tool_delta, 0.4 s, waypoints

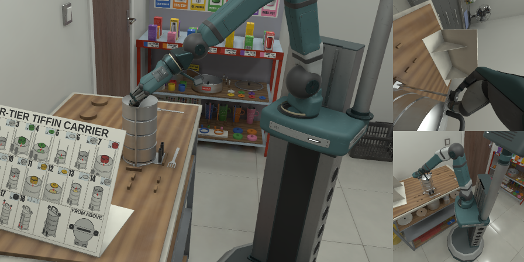R -149 474 1132, -58 75 33, -50 -1 -87, 12, tips 16 27 124, 15 64 126, 7 44 68. Base. Camera 1620, 3 45 90, 100 -6 0

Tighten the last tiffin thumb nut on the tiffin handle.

R500499499500499500511t500494500i500509499m500500503 B500500500
